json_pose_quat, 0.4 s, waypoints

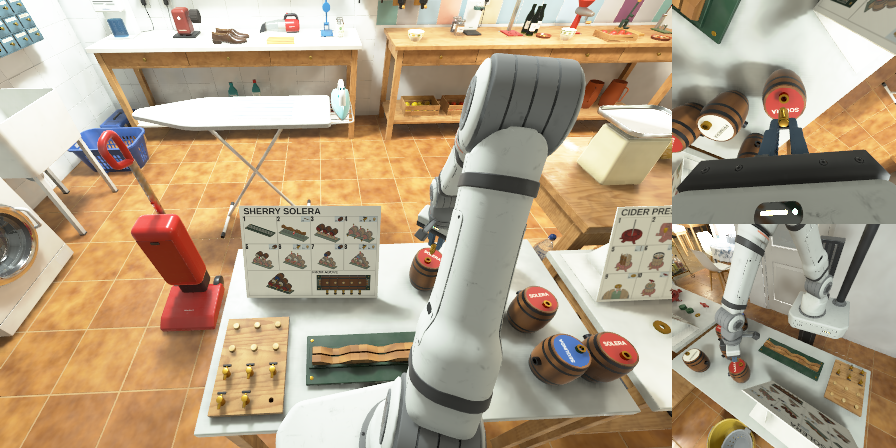R 502 -254 203, 12 -17 -98, 79 61 0, 14. Base. Head -11 45. Camera 4 135 853, 69 -13 -71, -19 -98 0
{"arm": {"position": [0.502, -0.254, 0.203], "rotation": [0.092, 0.440, 0.892, -0.047], "gripper": 0.014}, "base": [0.000, 0.000, 0.000], "head": [-0.191, 0.792]}

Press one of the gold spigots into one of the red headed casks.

{"arm": {"position": [0.503, -0.252, 0.200], "rotation": [0.093, 0.439, 0.892, -0.047], "gripper": 0.000}}
